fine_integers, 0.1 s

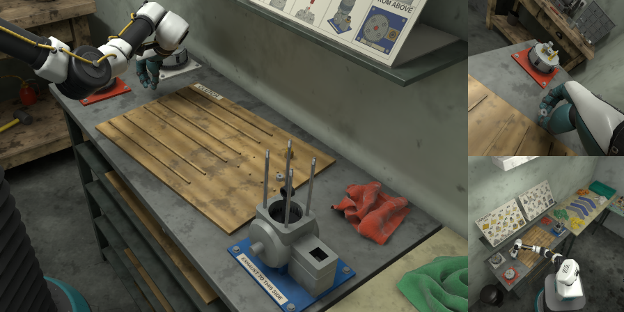R 469 -440 60, 0 0 -100, 57 82 0, 10, tips 15 35 124, 23 61 125, 6 60 126, -10 42 56, -22 41 51. Base. Camera -740 -844 759, 78 10 -61, 13 -99 0
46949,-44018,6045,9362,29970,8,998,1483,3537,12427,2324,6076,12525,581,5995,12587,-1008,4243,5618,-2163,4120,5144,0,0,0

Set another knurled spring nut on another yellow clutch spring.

47051,-43677,6393,9105,30054,26,0,1458,4238,12229,2286,5722,12489,578,5560,12427,-1020,4268,5579,-2102,4055,5216,-8,-22,1
